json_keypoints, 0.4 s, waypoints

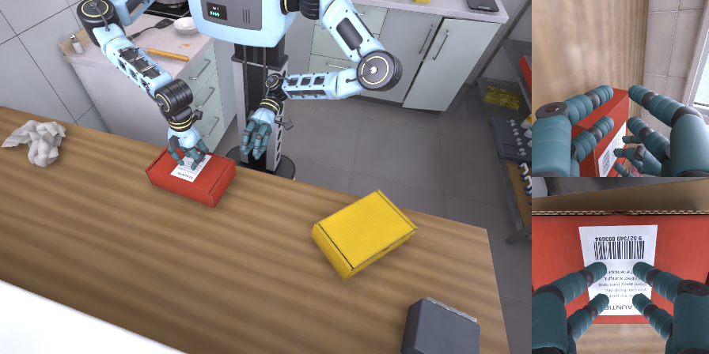R 466 7 94, 4 0 -100, 2 100 0, 24, tips 19 -20 131, 19 20 131, -19 20 131, -19 -20 131. L 388 173 120, 91 -3 -42, 42 -1 91, 14, tips 19 15 131, 19 -15 131, -19 -15 131, -19 15 131. Base. Camera 908 415 730, -58 -21 -79, -36 93 1
{"right": {"points": [461.2, 7.6, 213.6, 465.3, -14.6, 93.7, 466.3, 29.5, 93.7], "thumb": [18.8, -20.5, 131.2], "index": [18.6, 19.8, 131.1], "middle": [-18.6, 20.2, 131.0], "ring": [-18.6, -20.1, 131.1]}, "left": {"points": [279.6, 176.4, 170.1, 395.5, 173.3, 134.8, 381.3, 173.5, 104.3], "thumb": [18.8, 15.1, 131.1], "index": [18.6, -14.7, 130.7], "middle": [-18.6, -14.8, 131.0], "ring": [-18.6, 15.0, 131.0]}, "base": [0.0, 0.0, 0.000]}

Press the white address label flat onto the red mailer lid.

{"right": {"points": [450.2, 7.4, 205.0, 453.8, -14.9, 85.1, 454.8, 29.2, 85.1], "index": [18.6, 20.4, 131.2], "middle": [-18.6, 20.7, 131.8], "ring": [-18.6, -19.7, 131.5]}, "left": {"points": [279.5, 176.4, 170.1, 395.4, 173.6, 134.8, 381.3, 173.8, 104.4], "thumb": [18.8, 15.2, 131.1], "index": [18.6, -14.3, 130.8], "middle": [-18.6, -14.7, 131.1], "ring": [-18.6, 14.6, 130.8]}}
